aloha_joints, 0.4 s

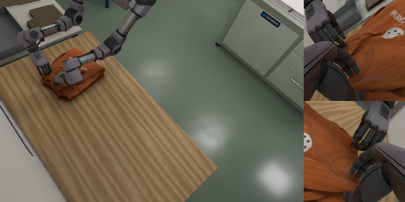R joints 30 -9 73 32 -94 -73, 555 -76 120, 1 7 -100, 14 99 7, 36, tips 15 21 124, 23 72 125, 5 72 125, -13 73 121, -34 73 109. L joints 28 -9 74 32 -95 -76, 543 80 110, 1 -7 -100, -9 99 -7, 38, tips 15 -21 124, 23 -73 125, 5 -73 125, -13 -74 122, -34 -75 110. Torso joints 559. Base. Camera 997 895 1362, -50 -24 -84, -63 76 16
[0.497, -0.158, 1.297, 0.564, -1.653, -1.322, 0.39, 0.015, -0.021, 0.124, 0.023, -0.073, 0.125, 0.005, -0.073, 0.125, -0.013, -0.074, 0.122, -0.034, -0.075, 0.110, 0.524, -0.165, 1.282, 0.555, -1.632, -1.277, 0.37, 0.015, 0.021, 0.124, 0.023, 0.072, 0.125, 0.005, 0.072, 0.125, -0.013, 0.073, 0.121, -0.034, 0.073, 0.109, 0.559, 0.000, 0.000, 0.000]

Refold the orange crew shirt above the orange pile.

[0.496, -0.157, 1.261, 0.564, -1.622, -1.342, 0.39, 0.015, -0.020, 0.124, 0.023, -0.073, 0.125, 0.005, -0.073, 0.125, -0.013, -0.074, 0.122, -0.034, -0.075, 0.110, 0.522, -0.162, 1.255, 0.557, -1.607, -1.293, 0.37, 0.015, 0.021, 0.125, 0.023, 0.072, 0.125, 0.005, 0.072, 0.126, -0.014, 0.073, 0.121, -0.034, 0.073, 0.109, 0.559, 0.000, 0.000, 0.000]
